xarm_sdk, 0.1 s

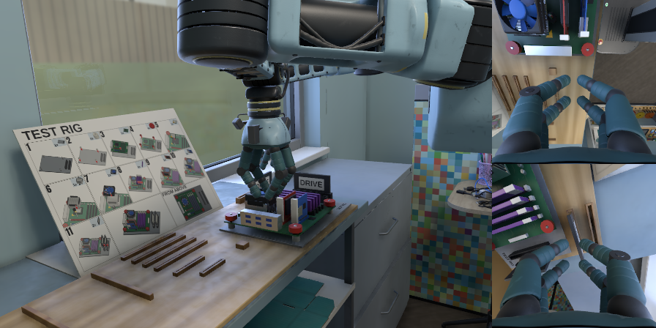R 550 -90 114, -1 0 -100, 96 -27 -1, 14, tips 18 -15 131, 19 15 131, -19 15 131, -19 -15 131. L 375 176 133, -2 2 -100, -100 -3 2, 8, tips 19 12 131, 19 -13 131, -19 -13 131, -19 13 131. Base. Camera -5 783 342, 56 -80 -22, -82 -56 -5
right.set_servo_cartesian([550.1, -90.4, 113.6, -179.7, 0.2, 74.2])
right.set_gripper_position(109)
right.move_thumb(18.5, -15.0, 130.8)
right.move_index(18.6, 15.5, 131.1)
right.move_middle(-18.6, 15.3, 131.3)
right.move_ring(-18.6, -15.4, 131.2)
left.set_servo_cartesian([374.6, 176.3, 133.2, 179.0, 1.3, -88.2])
left.set_gripper_position(64)
left.move_thumb(18.8, 12.0, 130.8)
left.move_index(18.6, -12.6, 130.6)
left.move_middle(-18.6, -12.6, 130.7)
left.move_ring(-18.6, 12.7, 131.4)
base.move(0.0, 0.0, 0.0)

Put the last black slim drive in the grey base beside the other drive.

right.set_servo_cartesian([557.2, -88.6, 112.9, -179.6, 0.2, 89.7])
right.set_gripper_position(110)
right.move_thumb(18.5, -15.2, 130.9)
right.move_index(18.6, 15.6, 131.1)
right.move_middle(-18.6, 14.5, 131.4)
right.move_ring(-18.6, -15.2, 131.3)
left.set_servo_cartesian([374.6, 176.2, 133.2, 179.0, 1.3, -88.2])
left.set_gripper_position(65)
left.move_thumb(18.8, 11.5, 130.7)
left.move_index(18.6, -11.9, 130.6)
left.move_middle(-18.6, -12.7, 130.6)
left.move_ring(-18.6, 12.5, 131.5)
base.move(0.0, 0.1, 0.0)
